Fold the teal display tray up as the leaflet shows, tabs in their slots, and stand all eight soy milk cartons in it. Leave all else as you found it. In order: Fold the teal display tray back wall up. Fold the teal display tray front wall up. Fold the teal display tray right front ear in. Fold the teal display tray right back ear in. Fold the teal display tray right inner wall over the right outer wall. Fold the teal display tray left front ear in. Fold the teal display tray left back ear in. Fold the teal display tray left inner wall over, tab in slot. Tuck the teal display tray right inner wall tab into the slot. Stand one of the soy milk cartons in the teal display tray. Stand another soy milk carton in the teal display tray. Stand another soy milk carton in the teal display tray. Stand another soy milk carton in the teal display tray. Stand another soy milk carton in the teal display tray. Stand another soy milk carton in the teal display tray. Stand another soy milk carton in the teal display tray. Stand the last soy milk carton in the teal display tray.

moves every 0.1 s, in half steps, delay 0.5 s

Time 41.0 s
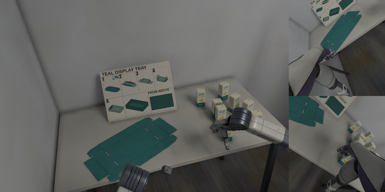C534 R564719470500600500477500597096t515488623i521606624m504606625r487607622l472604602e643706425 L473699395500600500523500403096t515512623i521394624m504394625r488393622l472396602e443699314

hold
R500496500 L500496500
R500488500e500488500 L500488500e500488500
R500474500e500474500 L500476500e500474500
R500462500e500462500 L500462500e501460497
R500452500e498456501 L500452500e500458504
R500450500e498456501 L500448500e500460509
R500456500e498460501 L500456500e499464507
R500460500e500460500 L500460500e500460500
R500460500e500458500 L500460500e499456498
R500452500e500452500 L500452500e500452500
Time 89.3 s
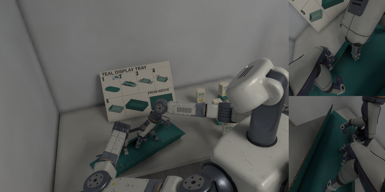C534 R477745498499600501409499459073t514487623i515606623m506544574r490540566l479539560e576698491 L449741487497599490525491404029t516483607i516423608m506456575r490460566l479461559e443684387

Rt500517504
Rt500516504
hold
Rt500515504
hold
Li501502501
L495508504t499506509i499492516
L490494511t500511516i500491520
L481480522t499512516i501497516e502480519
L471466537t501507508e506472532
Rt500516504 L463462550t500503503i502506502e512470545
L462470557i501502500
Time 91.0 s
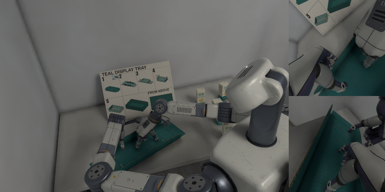C534 R476745498499600501409499459074t515486622i515605624m506544574r490540566l479539560e576698491 L443732495498599489525490404045t516496625i517417628m506456575r490460566l479461559e445678395

L416524461509528496500
L428522467507524497500
Rt500515504 L437520472507522497500
Rt499515504 L460516465505516498500
Ri503486503 L487510451e481504445
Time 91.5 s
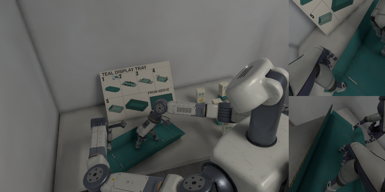C534 R476745498499600501409499459074t515486622i516605624m506544574r490540566l479539560e576698491 L426735490498600495506495400049t515497624i515410626m506456575r490460566l479461559e443681389

L514500445e474496424
L536492448
L554492464
Ri503487504 L565494484
L570498508
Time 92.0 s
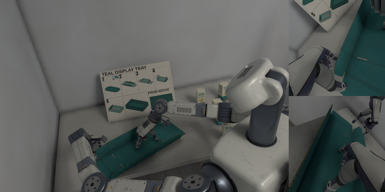C534 R476745498498600501409499459074t515485622i516605624m506544574r490540566l479539560e576698491 L415738480500600501491501400049t515497624i515409626m506456575r490460566l479461559e441684382

Rt500516504 L563502528
Rt500516504 L550506543
Rt500517504 L533508549
L517510538
Rt500516504 L504508523
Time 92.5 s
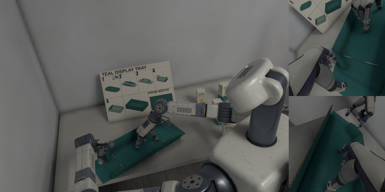C534 R476745498498600501409499460074t515485622i515605624m506544574r490540566l479539560e576698491 L428735472500600501491501400049t515497624i515409626m506456575r490460566l479461559e437683369

hold
hold
Rt500515503
L496504502
Rt499514503 L490502487
